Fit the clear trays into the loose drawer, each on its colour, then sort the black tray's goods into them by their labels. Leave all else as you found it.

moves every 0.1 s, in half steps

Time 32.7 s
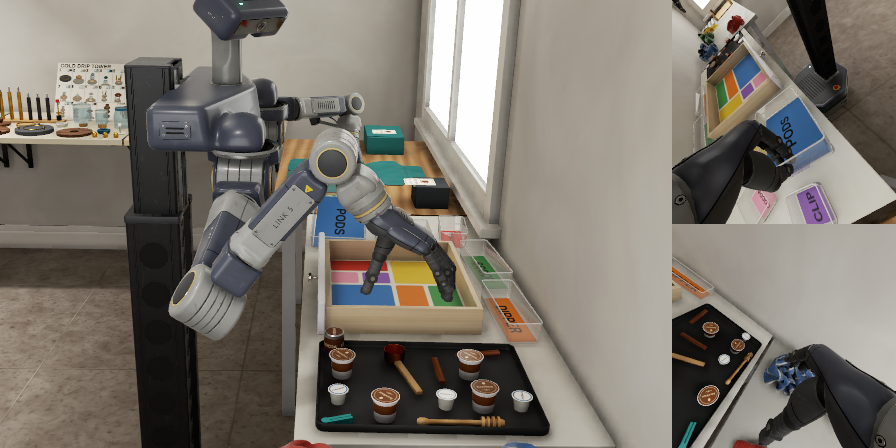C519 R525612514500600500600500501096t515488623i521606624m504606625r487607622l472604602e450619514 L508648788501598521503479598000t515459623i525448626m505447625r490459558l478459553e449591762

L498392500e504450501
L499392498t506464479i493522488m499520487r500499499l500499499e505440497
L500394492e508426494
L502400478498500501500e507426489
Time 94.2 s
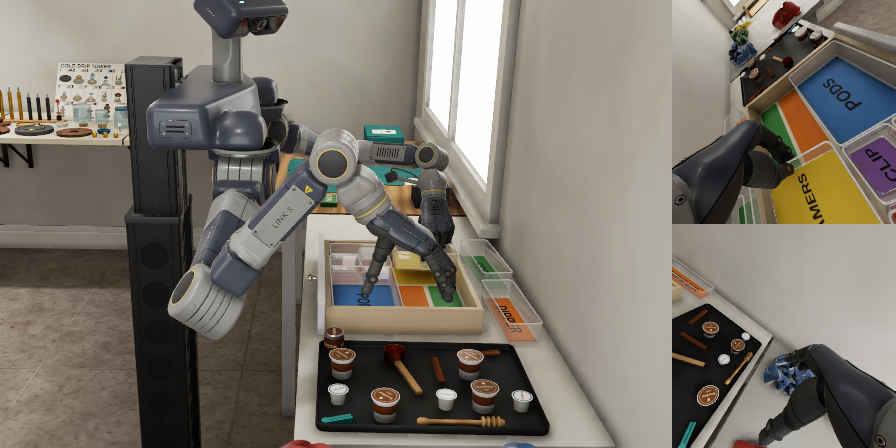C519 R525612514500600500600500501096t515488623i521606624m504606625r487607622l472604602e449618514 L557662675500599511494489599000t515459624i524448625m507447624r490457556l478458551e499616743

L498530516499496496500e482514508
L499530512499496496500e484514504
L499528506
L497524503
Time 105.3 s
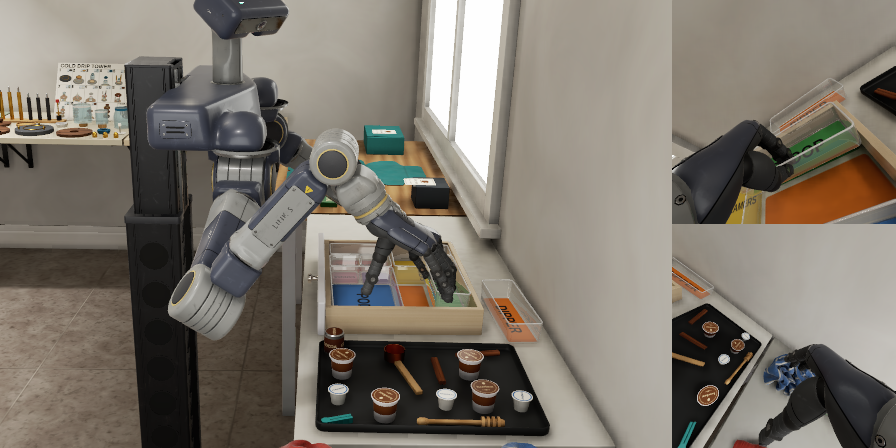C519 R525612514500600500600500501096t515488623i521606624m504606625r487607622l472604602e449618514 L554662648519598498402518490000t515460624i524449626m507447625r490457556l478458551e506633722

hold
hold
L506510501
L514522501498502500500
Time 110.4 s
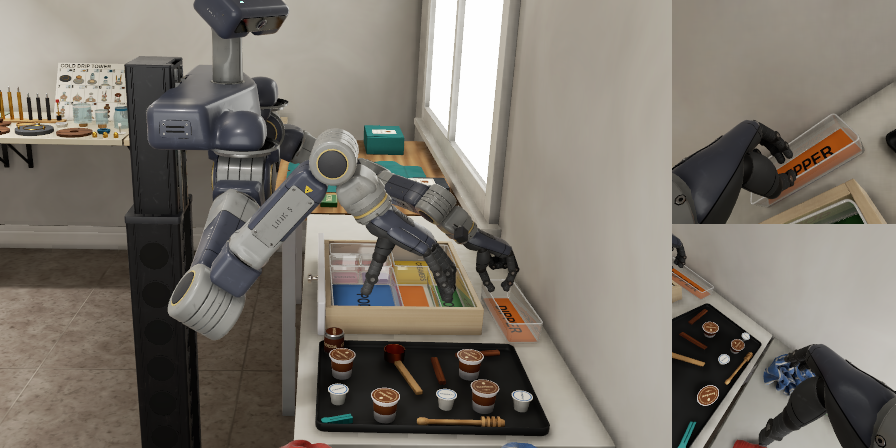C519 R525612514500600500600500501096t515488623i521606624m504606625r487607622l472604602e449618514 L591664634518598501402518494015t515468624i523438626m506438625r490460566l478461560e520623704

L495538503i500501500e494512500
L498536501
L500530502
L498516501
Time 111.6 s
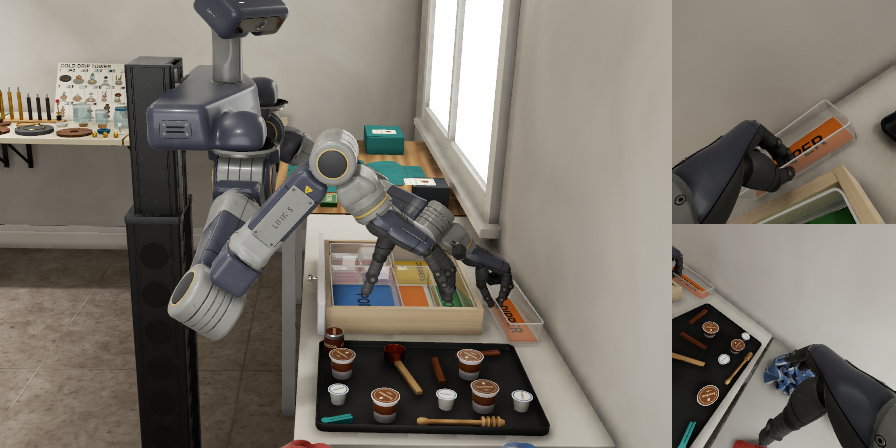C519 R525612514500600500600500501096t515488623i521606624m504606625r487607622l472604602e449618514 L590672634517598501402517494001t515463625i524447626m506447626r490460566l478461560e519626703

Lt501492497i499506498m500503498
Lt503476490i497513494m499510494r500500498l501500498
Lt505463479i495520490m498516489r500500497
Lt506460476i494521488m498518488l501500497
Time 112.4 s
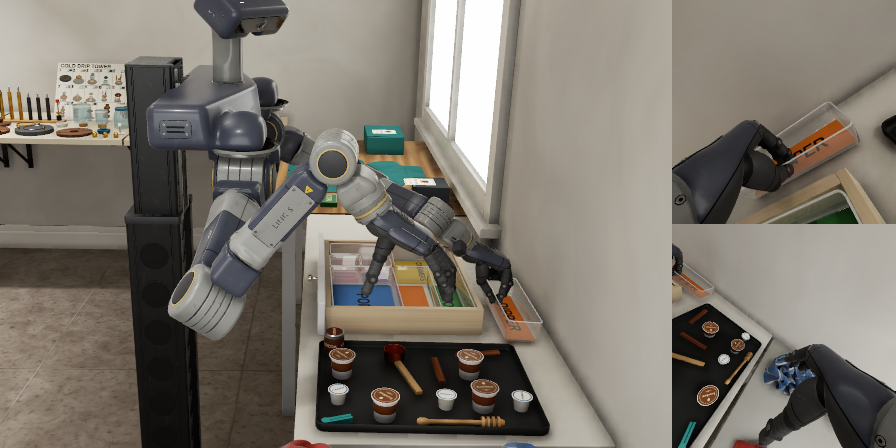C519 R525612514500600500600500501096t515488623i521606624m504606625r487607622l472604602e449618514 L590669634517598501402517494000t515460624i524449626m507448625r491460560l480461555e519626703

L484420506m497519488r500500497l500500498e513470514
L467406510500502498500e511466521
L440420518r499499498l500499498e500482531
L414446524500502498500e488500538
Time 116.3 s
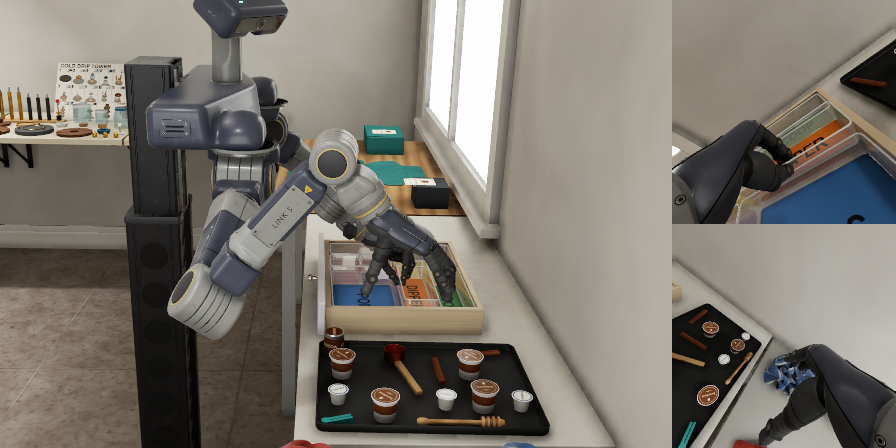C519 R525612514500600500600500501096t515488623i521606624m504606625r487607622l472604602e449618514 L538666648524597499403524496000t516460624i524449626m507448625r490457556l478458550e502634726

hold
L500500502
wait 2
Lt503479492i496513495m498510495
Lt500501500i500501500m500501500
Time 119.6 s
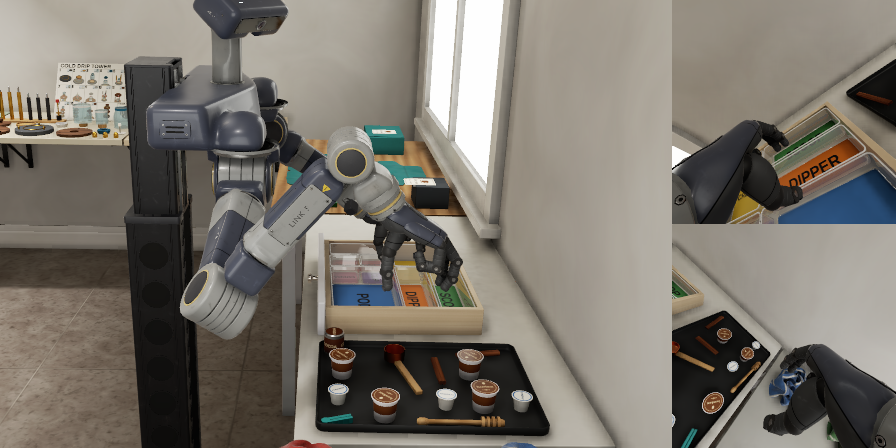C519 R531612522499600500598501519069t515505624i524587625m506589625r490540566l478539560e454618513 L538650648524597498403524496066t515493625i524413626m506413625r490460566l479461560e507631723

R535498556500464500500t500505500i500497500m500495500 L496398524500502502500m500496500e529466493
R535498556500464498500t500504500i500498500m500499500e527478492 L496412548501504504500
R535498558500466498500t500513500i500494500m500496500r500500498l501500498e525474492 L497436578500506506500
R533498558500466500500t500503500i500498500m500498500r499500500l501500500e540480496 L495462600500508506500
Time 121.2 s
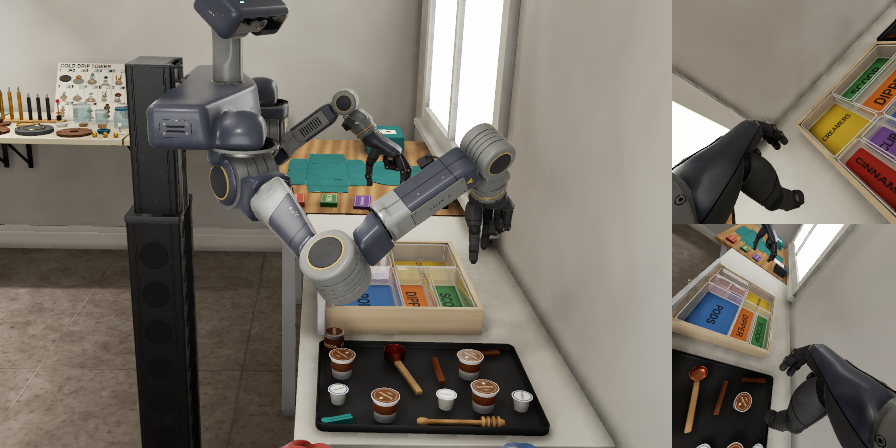C519 R564618570500600500530500595060t515509624i524585625m506584625r490540566l479539560e498607522 L535632733502600499403502523071t515496624i524411626m506411625r490460566l479461560e449628751

R513588522500484500500 L495506569503506505500
R504600507 L498506539501504502500e495490505
R500602502 L498504516
R496602499500500498500e473554510
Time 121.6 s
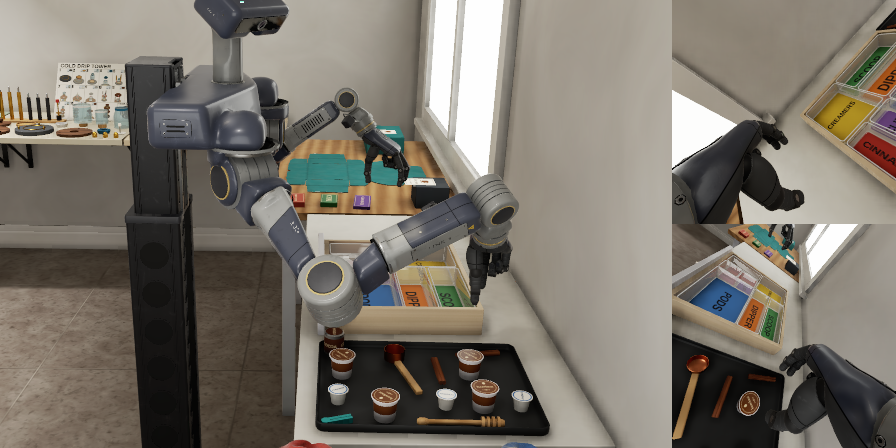C519 R565640573500600500525500597060t515509624i524585625m506584625r490540566l479539560e496619526 L535634741500600499403500525071t515496624i524411626m506411625r490460566l479461560e447626752

R497602497
R498590500
R498568500
R498542500
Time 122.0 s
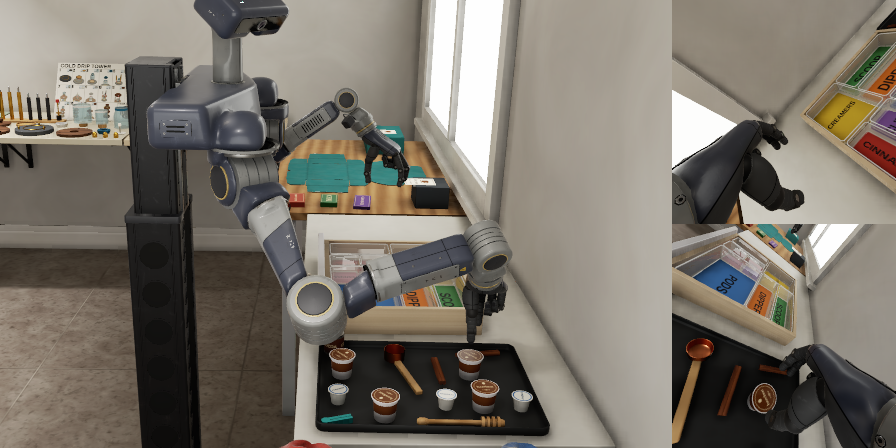C519 R565658572500600500525500597060t515509624i524585625m506584625r490540566l479539560e491629529 L535634741500600500403500525071t515496624i524411626m506411625r490460566l479461560e447627752

R498518500
hold
hold
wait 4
R496496499 L499498498
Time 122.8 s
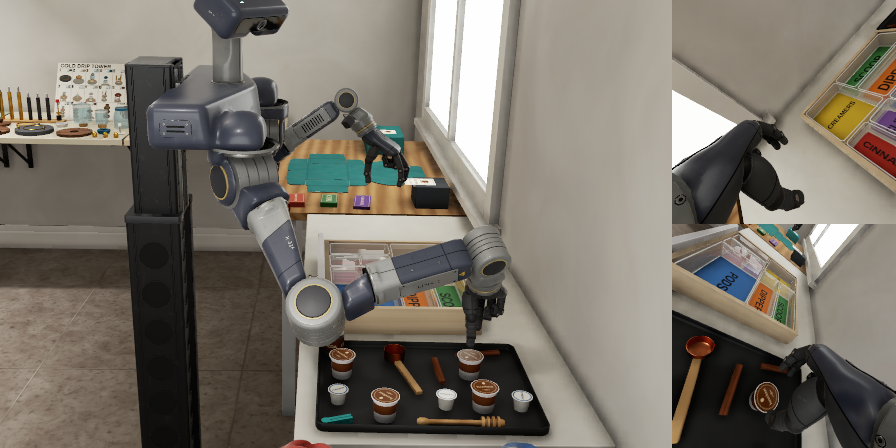C519 R565660572500600500525500597060t515509624i524585625m506584625r490540566l479539560e490630529 L535634741500600500403500525071t515496624i524411626m506411625r490460566l479461560e447627752

hold
hold
hold
R497518495
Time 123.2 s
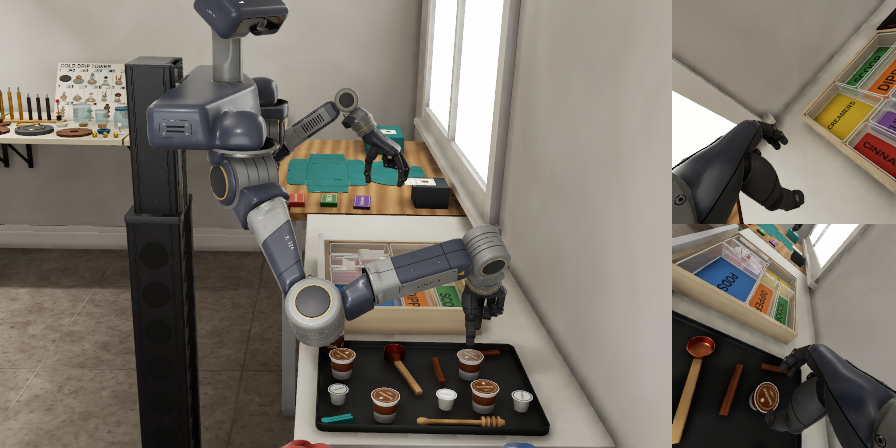C519 R565660572500600500525500597060t515509624i524585625m506584625r490540566l479539560e490630529 L535633741500600500403500525071t515496624i524411626m506411625r490460566l479461560e447626752

R498536493
R497546495
R497550497
R499544498
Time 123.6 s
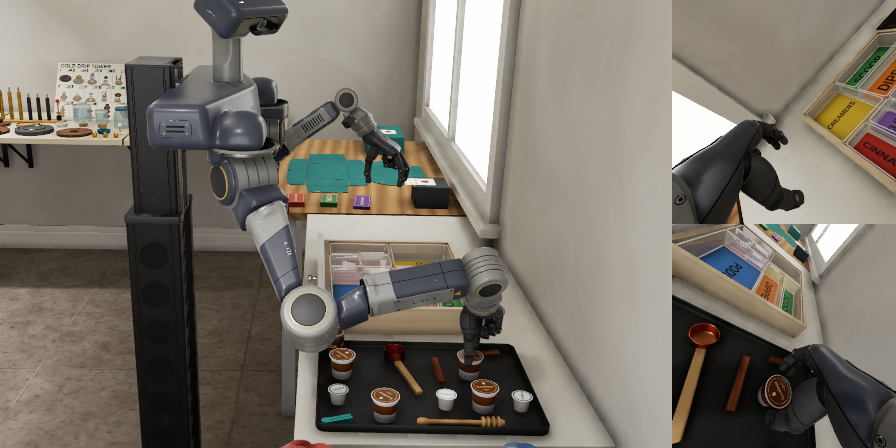C519 R565670571500600500525500597060t515509624i524585625m506584625r490540566l479539560e488634531 L535633741500600500403500525071t515496624i524411626m506411625r490460566l479461560e447626752

R499532498
R498518500
hold
hold
Rt500505500i500496500m500496500
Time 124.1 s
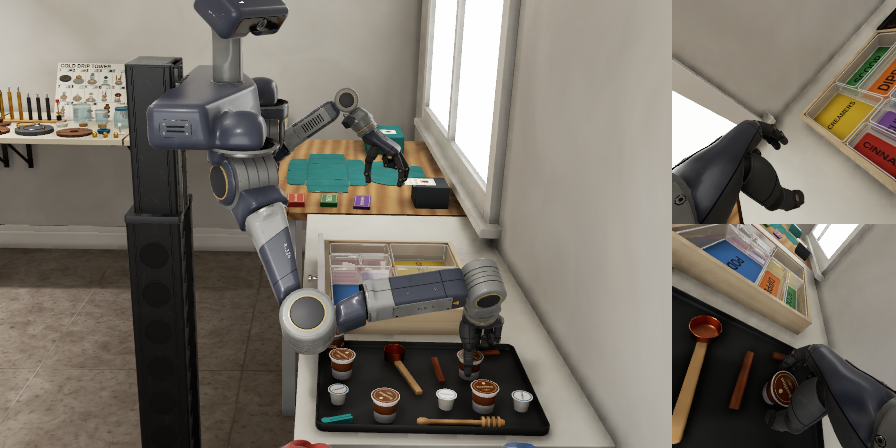C519 R565674571500600500525500597060t515509624i524585625m506584625r490540566l479539560e487636532 L535633741500600500403500525071t515496624i524411626m506411625r490460566l479461560e447626752

Rt500512500i500488500m500488500
Rt500512500i500488500m500488500
R498498500t500511500i500488500m500489500
Rt500503500i500494500m500495500
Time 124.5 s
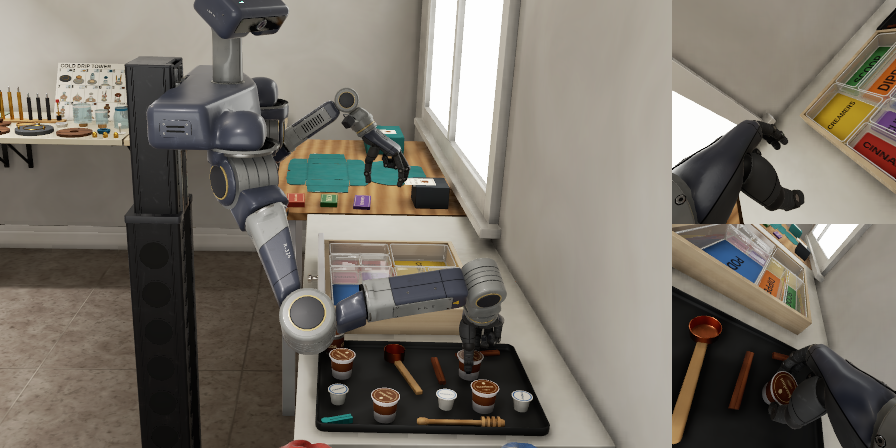C519 R565674571500600500525500597038t515520625i524572626m506573626r490540566l479539560e487636532 L535633741500600500403500525071t515496624i524411626m506411625r490460566l479461560e447626752

Rt500501499i500499499m500499499
Rt501506498i499499499m500498498r500500499l500500499
Rt501511498i499497499m500496498r500500497l500500497
Rt501511498i499495499m500495498l501500497
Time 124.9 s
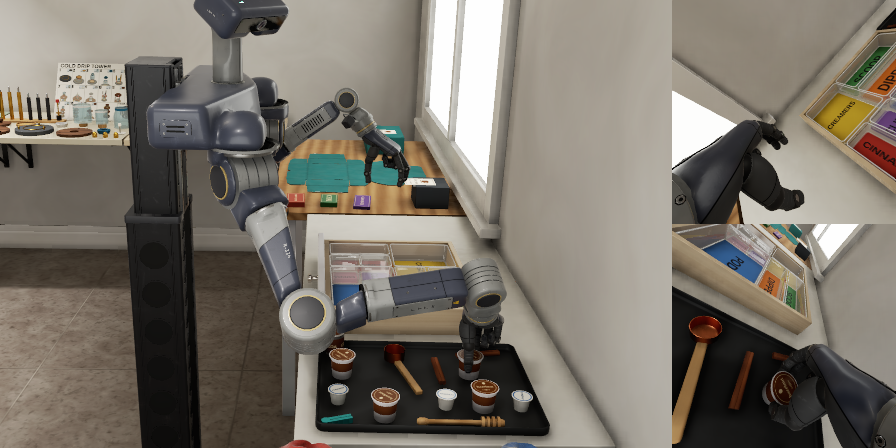C519 R565674571500600500525500597037t515520624i524572625m506573625r490540566l479539559e487636532 L535633741500600500403500525071t515496624i524411626m506411625r490460566l479461560e447626752

Ri500494499m500494498r500500497
Rm500494499r500500497l501501498
Rl501500498
Rr500500497l500500498
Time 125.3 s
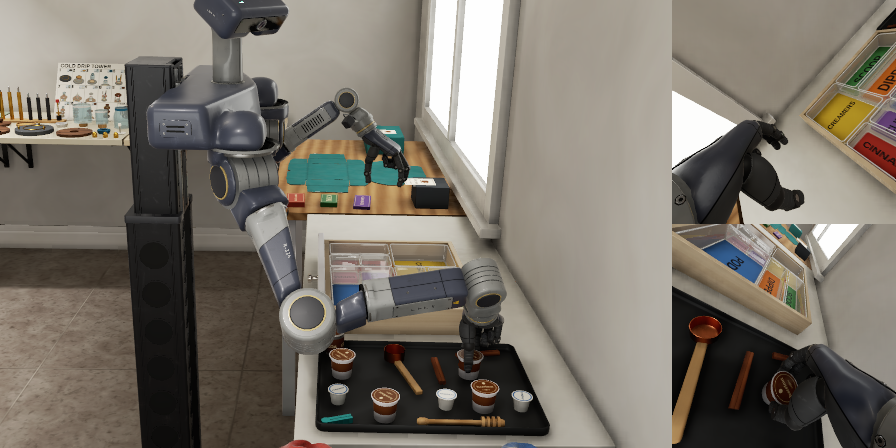C519 R565674571500600500525500597036t515521624i524571625m506572625r490540561l479540555e487636532 L535633741500600500403500525071t515496624i524411626m506411625r490460566l479461560e447626752

R498496500
R498476501r500501497l500500498
R497452503
R489432518500496500500r500501498l500501498
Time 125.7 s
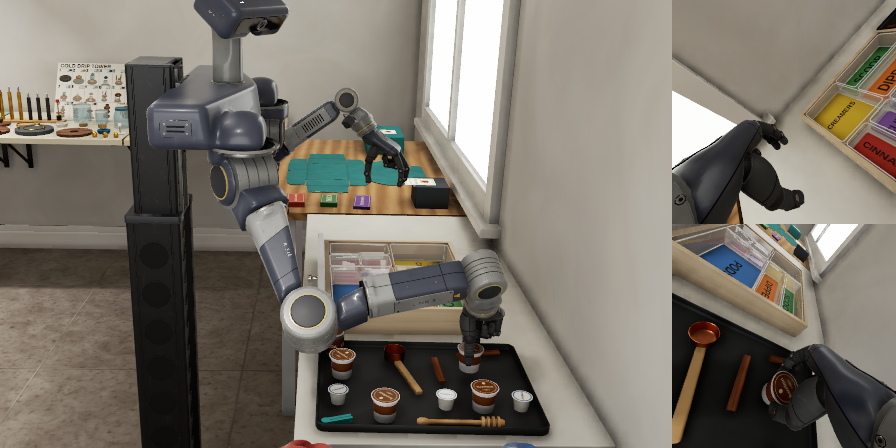C519 R565668572500600500525500597036t515521624i524571625m506572625r490541558l479540553e488634532 L535633741500600500403500525071t515496624i524411626m506411625r490460566l479461560e447626752

R480420536500492500500
R470434561500490500500r499501498e517482496
R461458579502486500500e517492504
R459480589502484500500t500510498r499501499l500501499e517504515
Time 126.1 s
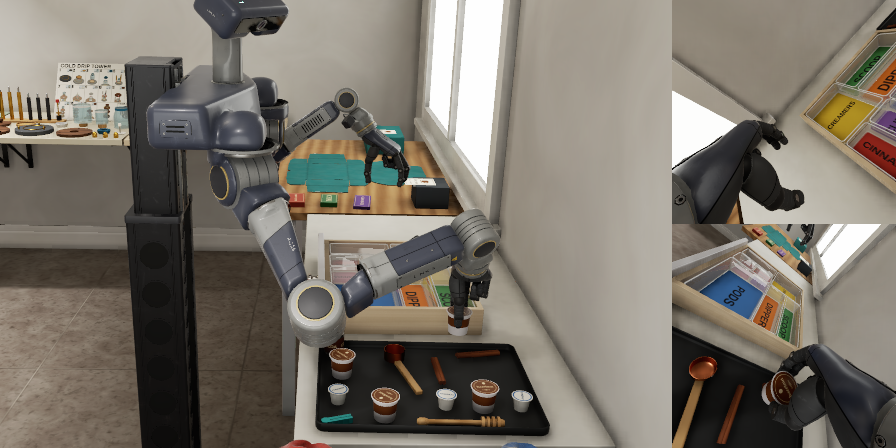C519 R560656582500600500519500598036t515521624i524571625m506572625r490542557l478541552e491631531 L535633741500600500403500525071t515496624i524411626m506411625r490460566l479461560e447627752

R456494594500484500500e519510523
R456500594500484500500e520510526
R456500594502482500500e524508527
R456500594502482500500e530506530
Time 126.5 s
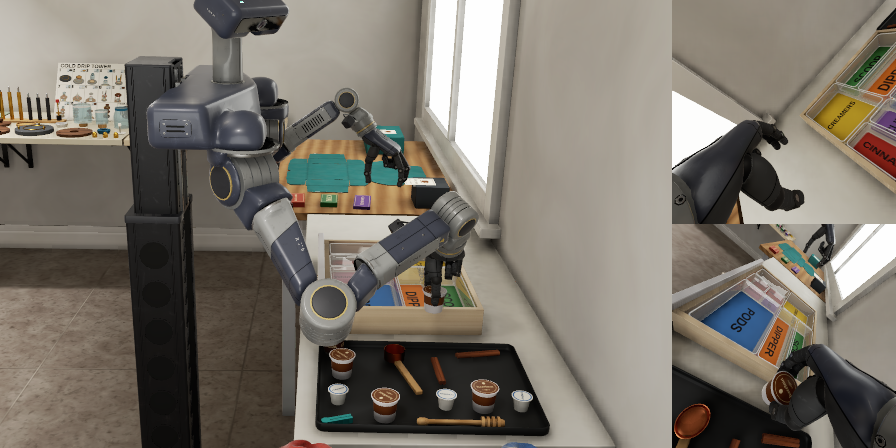C519 R551654603500600500506500600036t515521624i524571625m506572625r489542556l478542551e496633536 L535633741500600500403500525071t515496624i524411626m506411625r490460566l479461560e447626752

R456500594500484500500e532504535
R456498592500484500500e534500537
R454498592502484500500e537498540
R456500594502484500500
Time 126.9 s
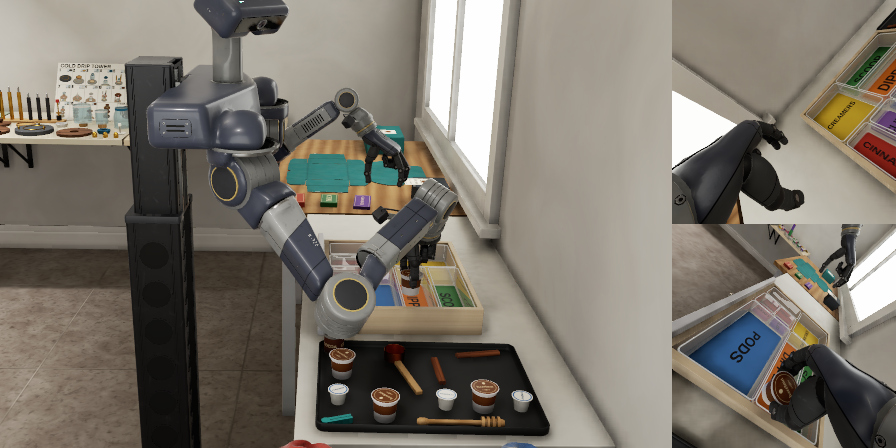C519 R540654626500600500492500600036t515521624i524571625m506572625r489542556l478542551e504633544 L535634741500600500403500525071t515496624i524411626m506411625r490460566l479461560e447626752

R456498594500482500500
R456498592500482500500
R457502590502484500500
R459518582502486500500e526498554
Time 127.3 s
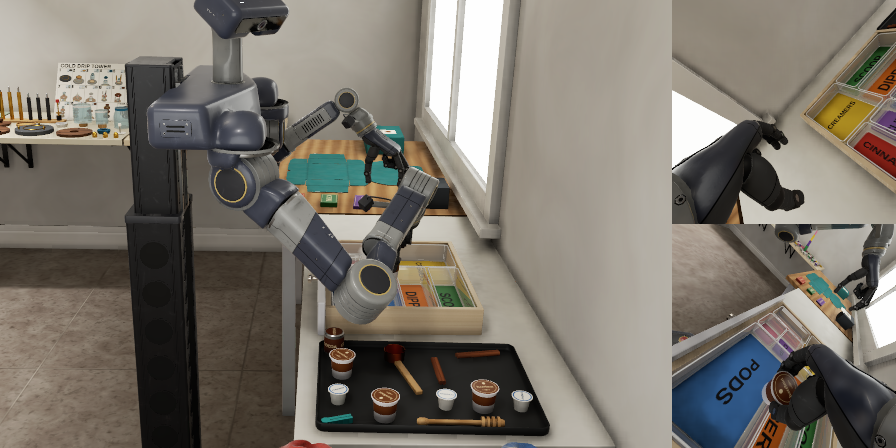C519 R530654648499600500478500598036t515521624i524571625m506572625r489542556l478542551e513632557 L535634741500600500403500525071t515496624i524411626m506411625r490460566l479461560e447626752

R466536570502488499500e513504545 L497498497
R480556540502492499500
R491570510
R499560498
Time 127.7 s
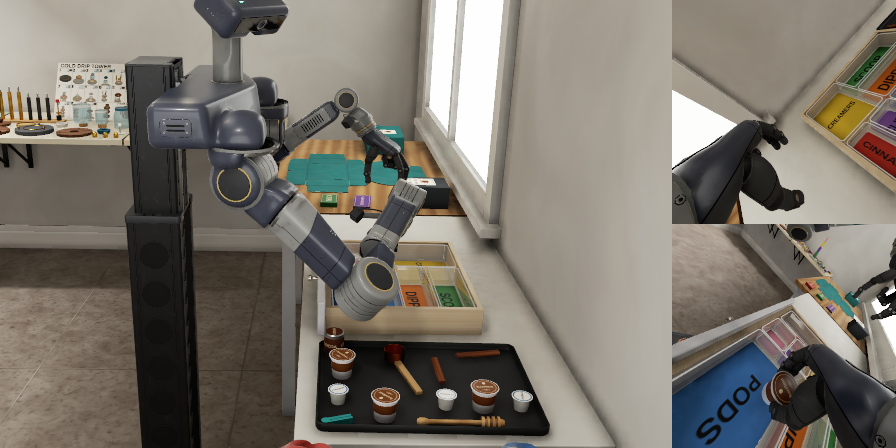C519 R526666658499600500472500596036t515521624i524571625m506572625r489542556l478542551e512636563 L535634741500600500403500525071t515496624i524411626m506411625r490460566l479461560e447626752

R499540498
R499520498
hold
hold
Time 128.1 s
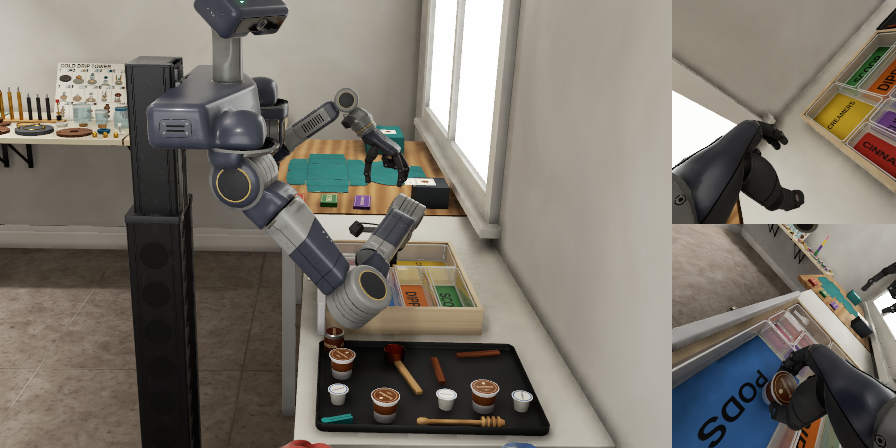C519 R526672658500600500472499596036t515521624i524571625m506572625r489542556l478542551e510638563 L535634741500600500403500525071t515496624i524411626m506411625r490460566l479461560e447626752

hold
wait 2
Rt501508499i499496499m500495498r500501500
Rt500503500i500499500m500498500r500501500
Rt500499500i500501500m500501500r500499500
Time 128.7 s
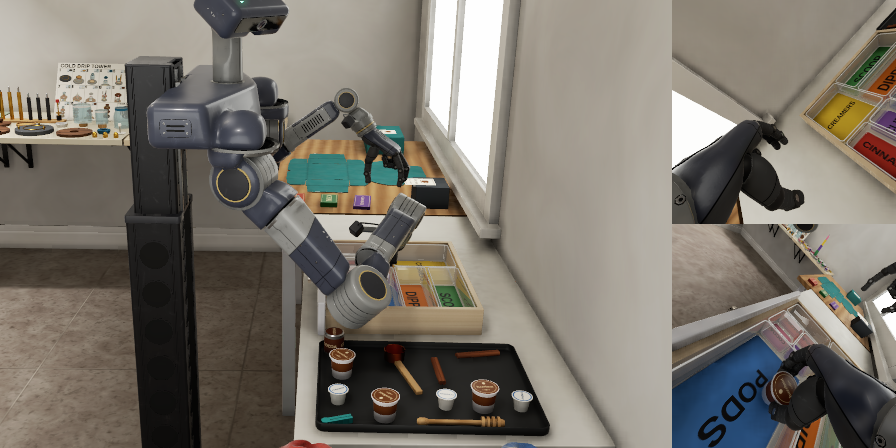C519 R526672657500600500472500596037t515520624i524572625m506572626r490543556l478542551e510638563 L535634741500600500403500525071t515496624i524411626m506411625r490460566l479461560e447626752

Rt500498500i500502500m500502500r500499500
Rt500497500i500503500m500503500
Rt500496500i500504500m500504500
Rt500494500i500508500m500508500r500500503l500500503
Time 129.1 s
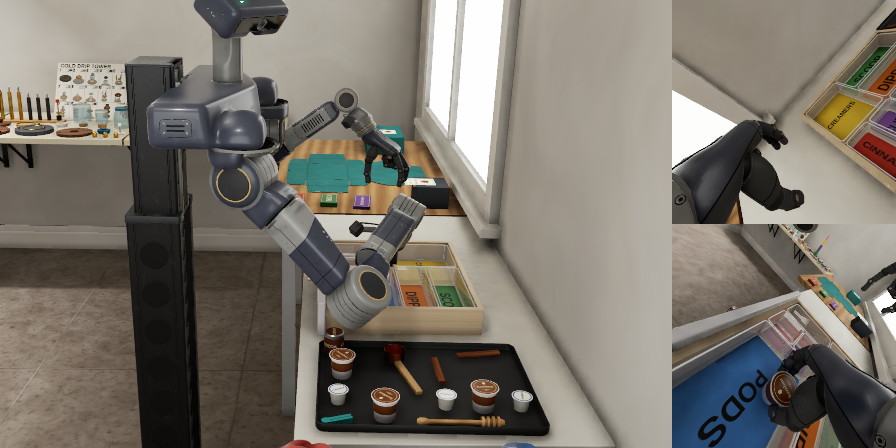C519 R526672657500600500472500596045t515516624i524576625m506577626r490542556l478542551e510638563 L535634741500600500403500525071t515496624i524411626m506411625r490460566l479461560e447626752

Ri500507500r500499504l500499503
Rr500499507l501498506
Rt500498500l501499503
Rr500499504l500500503
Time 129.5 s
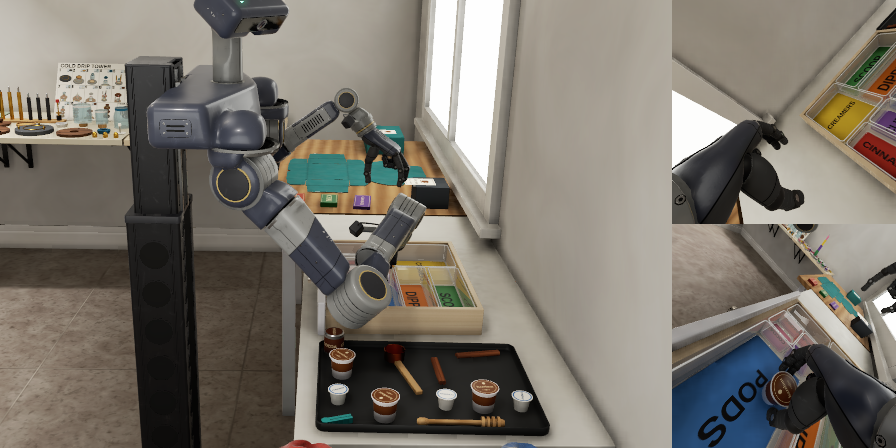C519 R526672657500600500472500596055t515512624i524582625m506582625r490541563l478540557e510638563 L535634741500600500403500525071t515496624i524411626m506411625r490460566l479461560e447626752

Rr500500502l500500502
Rr500500502
hold
Rl501500501
R499496498
R499476498l501499501
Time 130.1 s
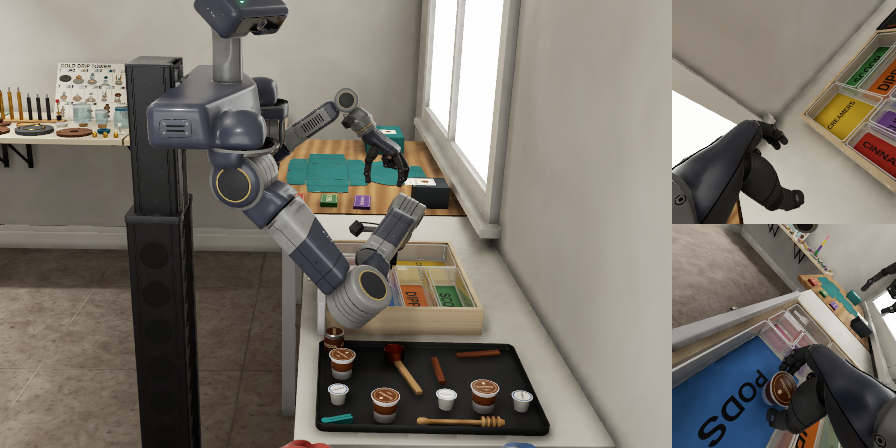C519 R526671657499600500473500596056t515511624i524582625m506582625r490540566l479540559e510638563 L535634741500600500403500525071t515496624i524411626m506411625r490460566l479461560e447626752

R499450496
R505432479500504500500e520470486
R514428454500510500500t500497500i500503500m500503500
R524454423500516500500
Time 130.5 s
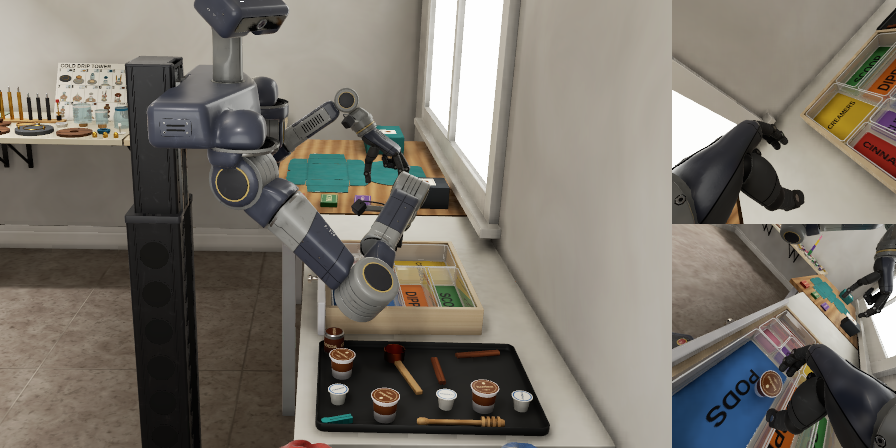C519 R528657651500600501478499597059t515510624i524583625m506584625r490540566l479539560e513633560 L535634741500600500403500525071t515496624i524411626m506411625r490460566l479461560e447626752

R531484403500518500500
R535498395500520500500
R535500395500520500500e452506438
R535500395498520501500
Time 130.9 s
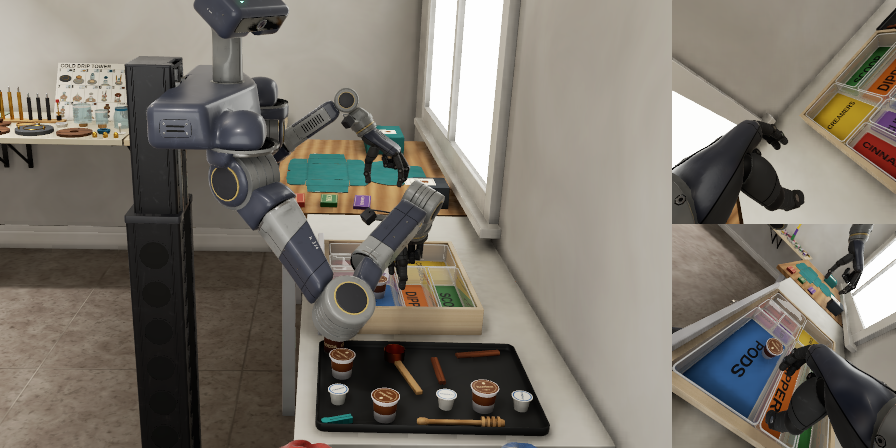C519 R536656628500600501493499600061t515509624i524585625m506585625r490540566l479539560e502636545 L535634741500600500403500525071t515496624i524411626m506411625r490460566l479461560e447626752

R537500396498520501500
R537498396500522500500
R535498395500522500500
R535500395498520500500e463494466
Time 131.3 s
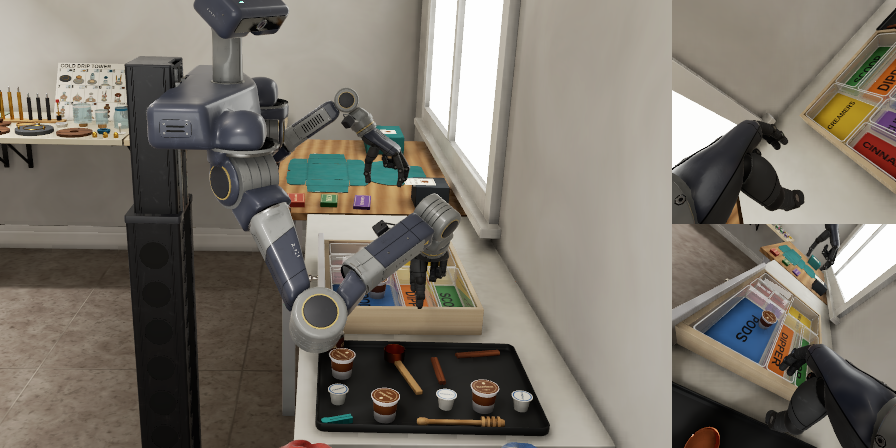C519 R544656605500600501509499600061t515509624i524585625m506585625r490540566l479539560e491637536 L535633741500600500403500525071t515496624i524411626m506411625r490460566l479461560e447626752

R535500395498520500500e469488467
R537500396498520500500e472488472
R536500398498520500500e477488478
R535498395500522500500e483488479
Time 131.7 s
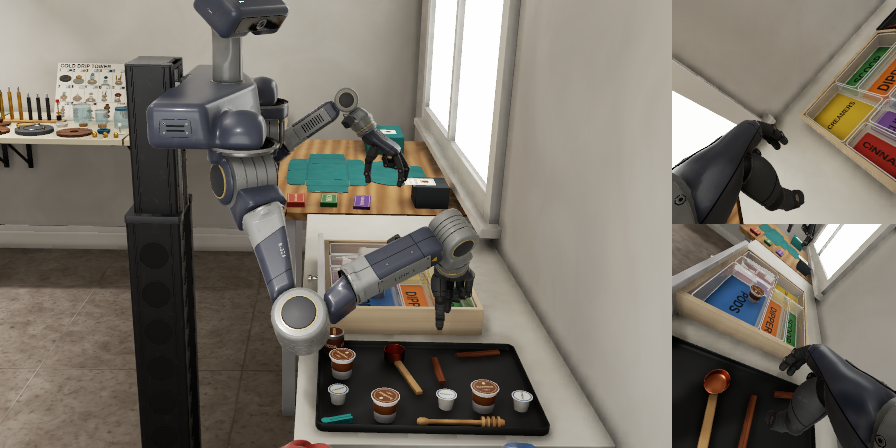C519 R553656581500600500525500597061t515509624i524585625m506585625r490540566l479539560e485635530 L535633741500600500403500525071t515496624i524411626m506411625r490460566l479461560e447626752

R535498395500522500500e486486480
R534498397498520500500e492482482
R534500397498520500500e498478483
R536500398498520500500e502476484
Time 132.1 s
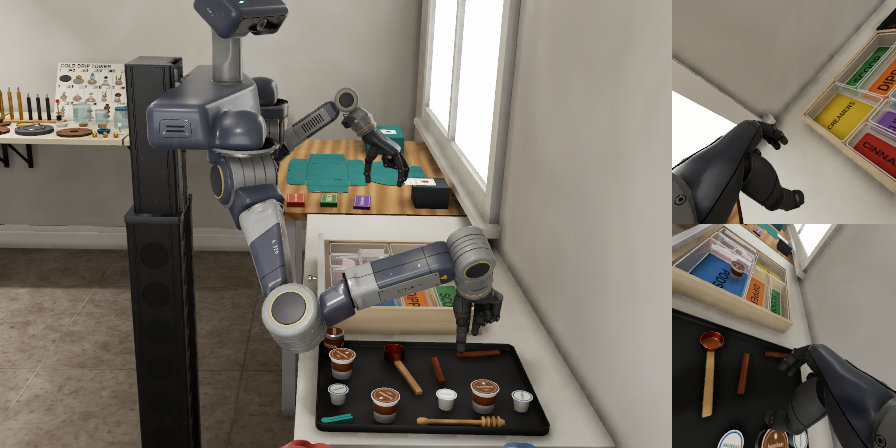C519 R561656558499600500540500592061t515509624i524585625m506585625r490540566l479539560e482631526 L535633741500600500403500525071t515496624i524411626m506411625r490460566l479461560e447626752

R535500402498520500500e506476485
R525512426500516500500e504486491
R514522454500510500500
R505516479
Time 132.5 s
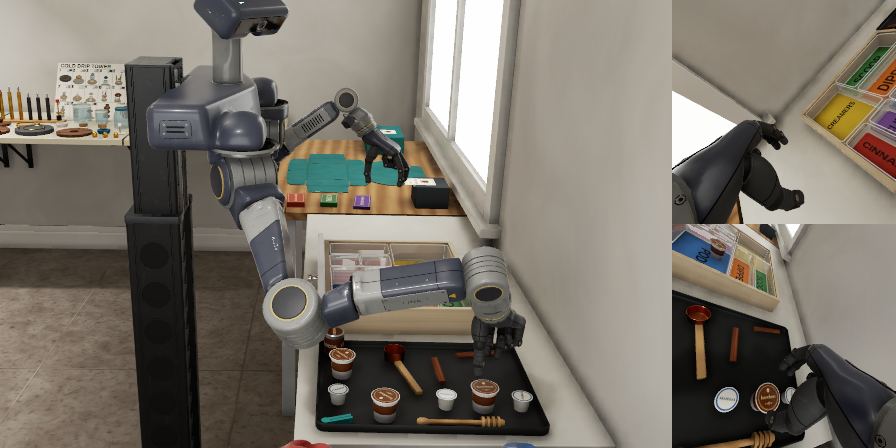C519 R566660544499600500549500587061t515509624i524585625m506585625r490540566l479539560e483628524 L535633741500600500403500525071t515496624i524411626m506411625r490460566l479461560e447627752

hold
R498500500499500498500
hold
hold
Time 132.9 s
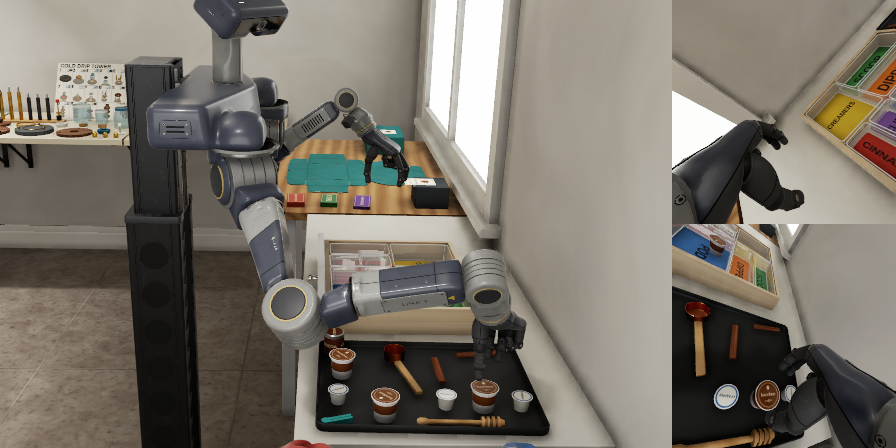C519 R566660544500600500549500587061t515509624i524585625m506585625r490540566l479539560e483628524 L535633741500600500403500525071t515496624i524411626m506411625r490460566l479461560e447627752

hold
R498516500
R498532500
R498544500
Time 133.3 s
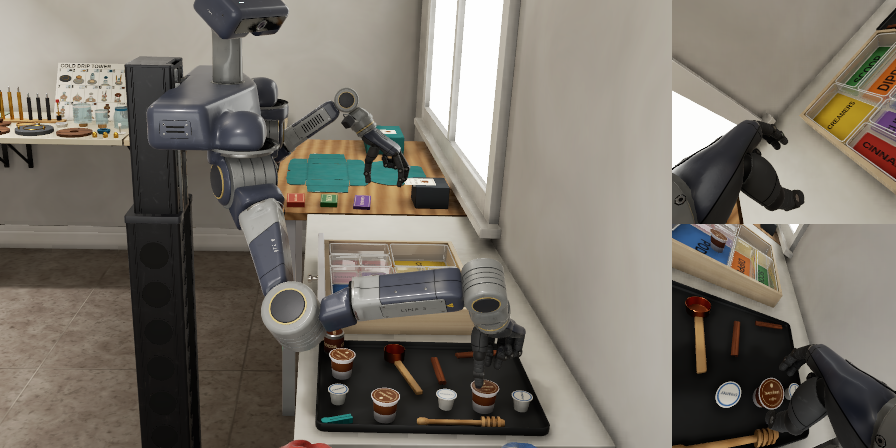C519 R566664543500600500549500587061t515509624i524585625m506585625r490540566l479539560e482630525 L535633741500600500403500525071t515496624i524411626m506411625r490460566l479461560e447627752

R498548500
R498542500
R498530500
R498516500
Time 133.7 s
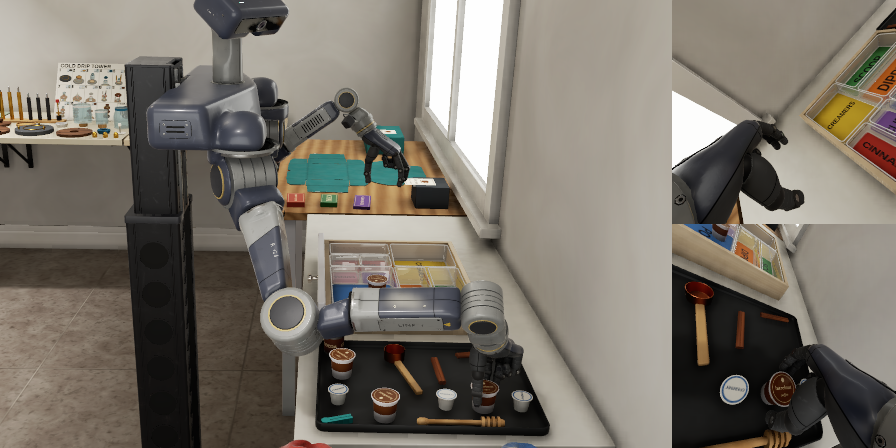C519 R566673543500600500549500587061t515509624i524585625m506585625r490540566l479539560e481633527 L535633741500600500403500525071t515496624i524411626m506411625r490460566l479461560e447627752

hold
hold
Rt500506500i500495500m500496500
Rt500513500i500488500m500488500
Rt500513500i500488500m500488500
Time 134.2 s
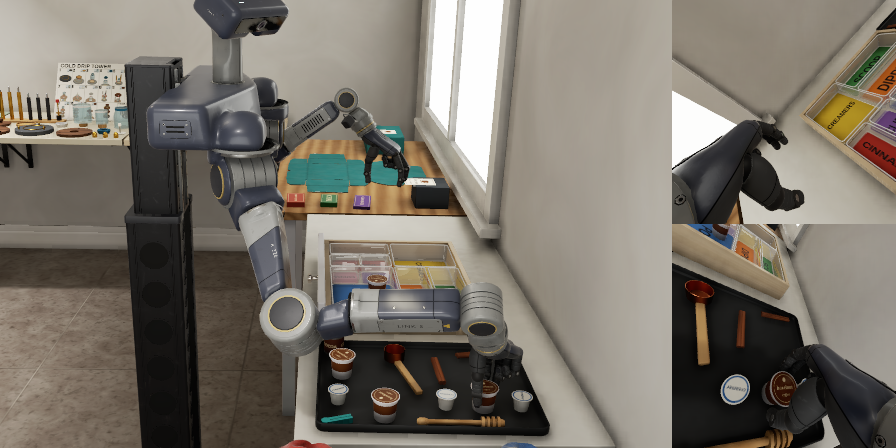C519 R566673543500600500549500587050t515514624i524579625m506580626r490540566l479539560e481634527 L535633741500600500403500525071t515496624i524411626m506411625r490460566l479461560e447627752

Rt500511500i500489500m500488500
Rt500502500i500495500m500495500
Ri499499500m500499499
Rt501507498i499499499m500498498r500500498l500501498
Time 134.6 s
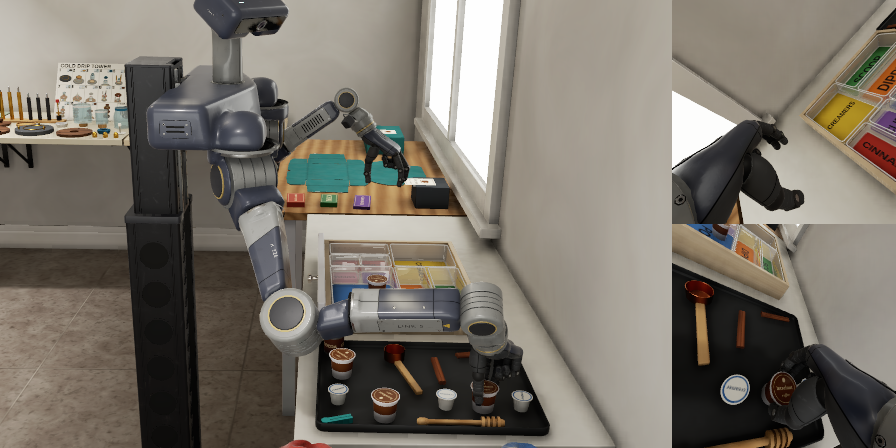C519 R566673543500600500549500587039t515519625i524572626m506572626r490540566l479539560e481634527 L535633741500600500403500525071t515496624i524411626m506411625r490460566l479461560e447627752

Rt501512498i499497499m500496498r500500497l500500497
Rt501510498i499496499r500500497l501500497
Rt500510499i499493499m500493499r500500497l501500497
Rr500500497
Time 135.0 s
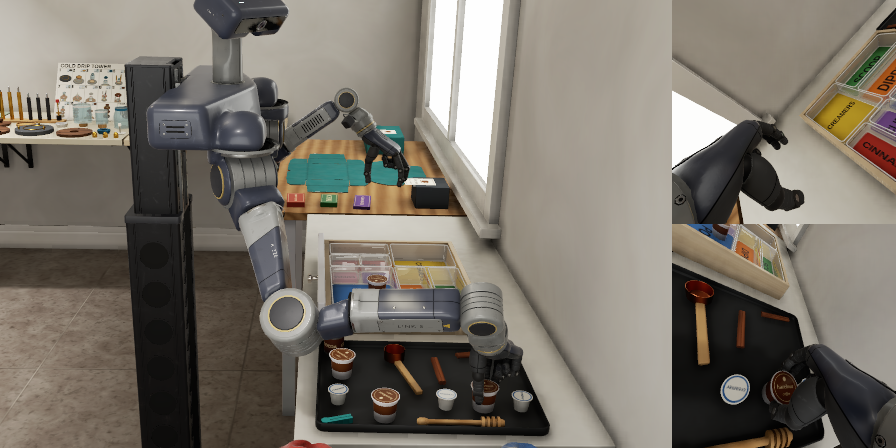C519 R566673543500600500549500587037t515521624i524572625m506573625r490540562l479539556e481634527 L535633741500600500403500525071t515496624i524411626m506411625r490460566l479461560e447627752

Rr500500497l500500498
Ri500495499r500500497l500500498
R498496500
R498476501t501511498m500495498r500501497l500501498
